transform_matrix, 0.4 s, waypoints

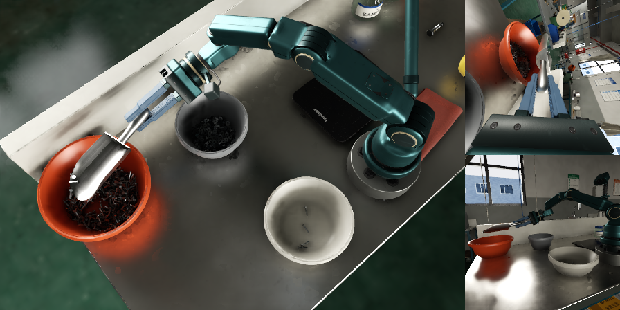R 516 4 156, 72 63 -29, 47 -14 87, 20. Camera 263 419 936, 7 -41 -91, -100 -9 -3
matrix: -0.510 0.474 0.717 0.516 0.759 -0.143 0.635 0.004 0.404 0.869 -0.287 0.156; gripper: 0.020

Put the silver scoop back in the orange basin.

matrix: -0.392 0.585 0.710 0.534 0.867 -0.024 0.498 0.003 0.308 0.811 -0.498 0.112; gripper: 0.000
